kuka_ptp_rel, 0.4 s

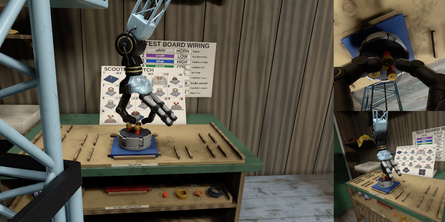R joints 36 69 33 120 79 -38 -3, 546 -76 109, -1 -11 -99, -12 -99 11, 20, tips 0 -23 158, 30 125 157, 0 20 160, -30 124 157. Torso joints 799. Camera -281 -303 405, 95 15 -28, 16 -99 4

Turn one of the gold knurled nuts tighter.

PTP_REL {A1 0.01, A2 0.01, A3 0.00, A4 -0.03, A5 0.04, A6 0.01, A7 -0.06}
GRIP(9.7)
SET_thumb({thumb_x 0.0, thumb_y 2.9, thumb_z -0.1})
SET_middle({middle_x 0.0, middle_y -7.2, middle_z 0.1})
